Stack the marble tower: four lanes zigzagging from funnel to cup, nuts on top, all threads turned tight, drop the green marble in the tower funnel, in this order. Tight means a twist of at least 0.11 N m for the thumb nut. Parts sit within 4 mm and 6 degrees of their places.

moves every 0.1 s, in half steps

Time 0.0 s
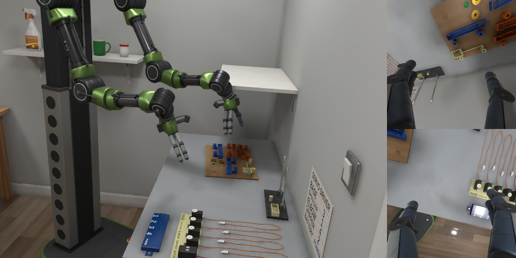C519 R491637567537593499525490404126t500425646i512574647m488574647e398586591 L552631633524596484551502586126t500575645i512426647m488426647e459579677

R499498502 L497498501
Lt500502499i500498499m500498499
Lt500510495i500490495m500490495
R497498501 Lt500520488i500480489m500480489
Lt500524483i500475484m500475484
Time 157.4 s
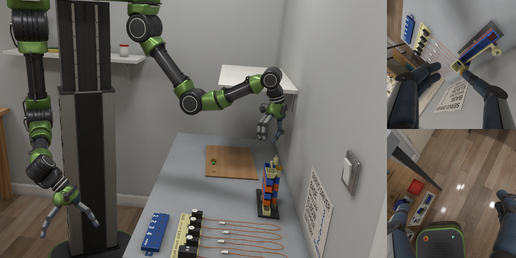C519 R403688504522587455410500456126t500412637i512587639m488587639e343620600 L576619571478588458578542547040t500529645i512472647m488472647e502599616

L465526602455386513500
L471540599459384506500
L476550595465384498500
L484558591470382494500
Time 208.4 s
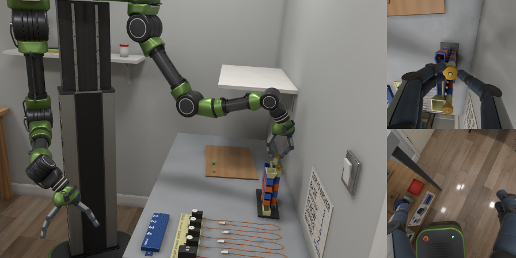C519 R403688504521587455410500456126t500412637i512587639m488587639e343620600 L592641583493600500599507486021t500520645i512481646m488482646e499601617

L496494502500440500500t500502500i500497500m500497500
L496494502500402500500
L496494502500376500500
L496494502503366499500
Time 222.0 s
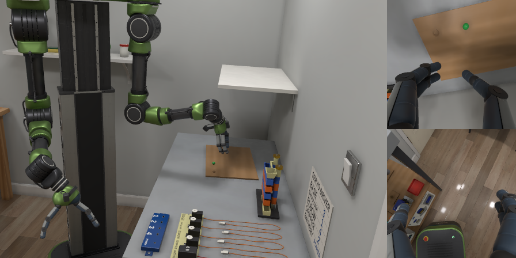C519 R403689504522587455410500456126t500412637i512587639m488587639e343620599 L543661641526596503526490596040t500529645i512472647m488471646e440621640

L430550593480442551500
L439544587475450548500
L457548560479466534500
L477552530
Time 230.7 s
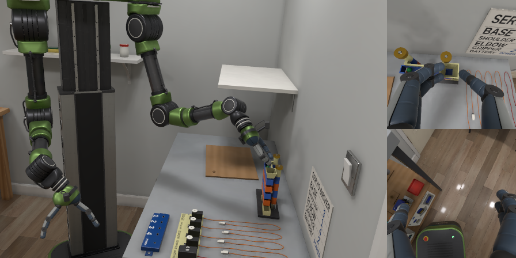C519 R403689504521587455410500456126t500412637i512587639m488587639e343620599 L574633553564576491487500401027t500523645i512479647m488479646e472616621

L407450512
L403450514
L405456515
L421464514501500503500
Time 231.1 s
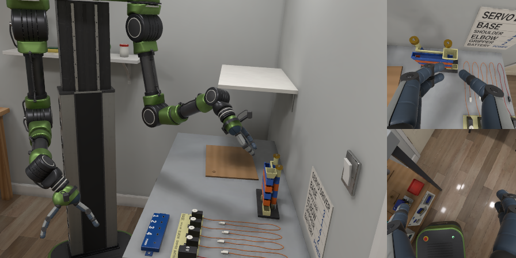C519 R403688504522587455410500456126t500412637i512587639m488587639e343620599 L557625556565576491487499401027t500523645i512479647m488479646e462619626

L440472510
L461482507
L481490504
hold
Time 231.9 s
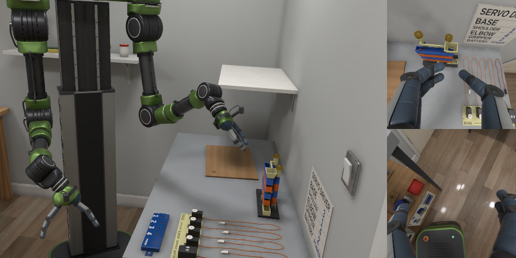C519 R403689504522587455410500456126t500412637i512587639m488587639e343620599 L551622557564577491487500401027t500523645i512479647m488479646e459619628

L498500503
hold
hold
L499498502
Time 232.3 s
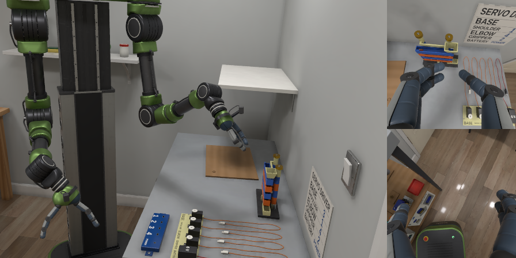C519 R403688504522587455410500456126t500412637i512587639m488587639e343620599 L551622557564577491487500401027t500523645i512479647m488479646e458619628

hold
hold
hold
hold
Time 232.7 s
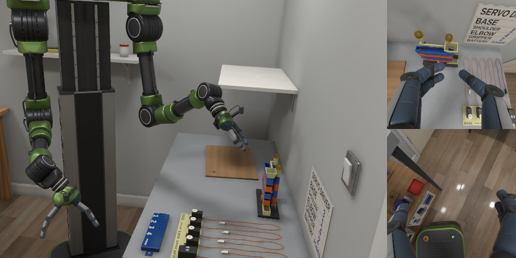C519 R403689504522587455410500456126t500412637i512587639m488587639e343620599 L551622557564577491487500401027t500523645i512479647m488479646e459619628

hold
hold
hold
hold
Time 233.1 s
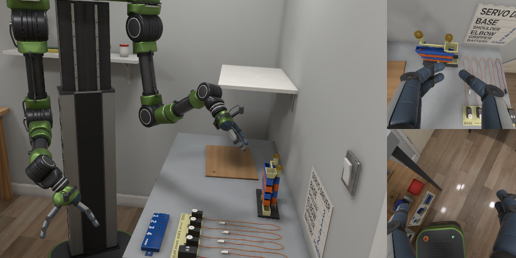C519 R403689504522587455410500456126t500412637i512587639m488587639e343620599 L551622557564577491487500401027t500523645i512479647m488479646e459619628

hold
hold
hold
hold
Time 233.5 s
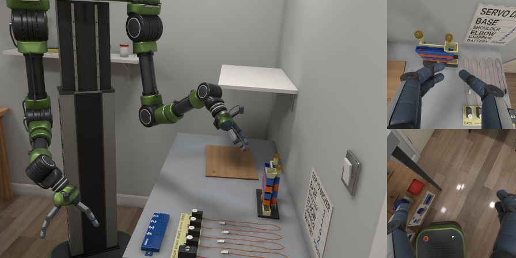C519 R403689504522587455410500456126t500412637i512587639m488587639e343620599 L551622557564577491487500401027t500523645i512479647m488479646e459619628

hold
hold
hold
hold
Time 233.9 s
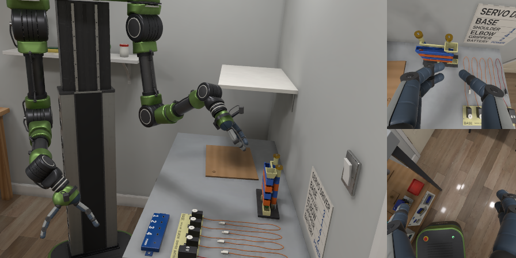C519 R403689504522587455410500456126t500412637i512587639m488587639e343620599 L551622557564577491487500401027t500523645i512479647m488479646e459619628

hold
hold
hold
hold
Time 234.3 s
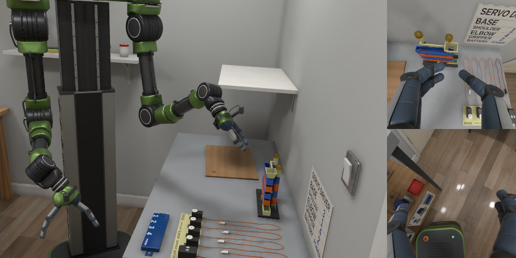C519 R403689504522587455410500456126t500412637i512587639m488587639e343620599 L551622557564577491487500401027t500523645i512479647m488479646e459619628

hold
hold
hold
hold
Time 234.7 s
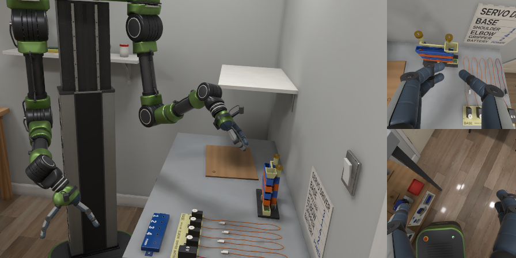C519 R403689504522587455410500456126t500412637i512587639m488587639e343620599 L551622557564577491487500401027t500523645i512479647m488479646e459619628

hold
hold
hold
hold
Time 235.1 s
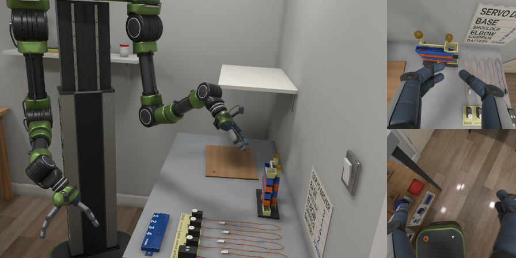C519 R403689504522587455410500456126t500412637i512587639m488587639e343620599 L551622557564577491487500401027t500523645i512479647m488479646e459619628

hold
hold
hold
hold
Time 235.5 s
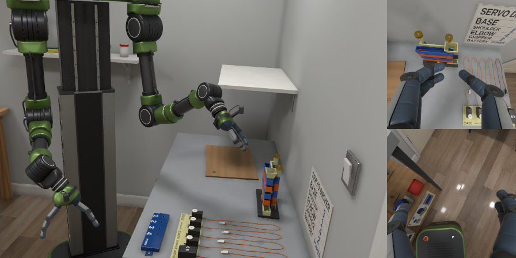C519 R403689504522587455410500456126t500412637i512587639m488587639e343620599 L551622557564577491487500401027t500523645i512479647m488479646e459619628

done
